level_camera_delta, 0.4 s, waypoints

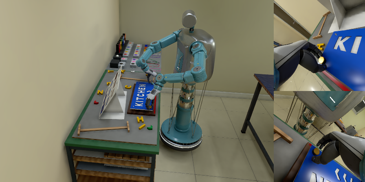R 164 922 1746, 3 100 -1, 98 -4 -19, 41, tips 15 19 124, 24 74 125, 6 74 125. L 123 923 1359, -2 100 -3, 60 3 80, 36, tips 15 -22 124, 24 -72 125, 6 -72 125. Base. Camera 1820, 1 50 86, 100 -2 0

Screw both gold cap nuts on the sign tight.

R499501500501504501494t500505500i500496500m500495500 L500500500500504500493t500494500i500506500m500506500 B500500500
